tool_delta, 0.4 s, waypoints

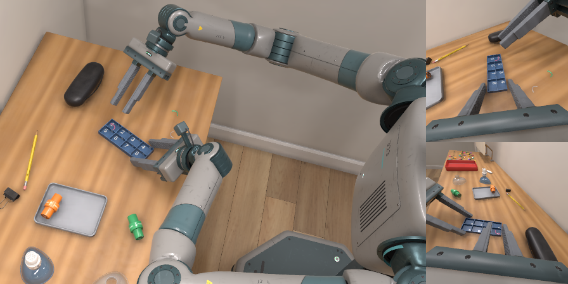R -81 1078 779, -46 62 -64, -81 0 59, 30. L -11 1142 678, -60 67 43, 59 0 81, 64. Camera 1160, 12 84 53, 99 -15 0

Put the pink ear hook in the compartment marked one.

R514500458500500500500 L510500487500500500500
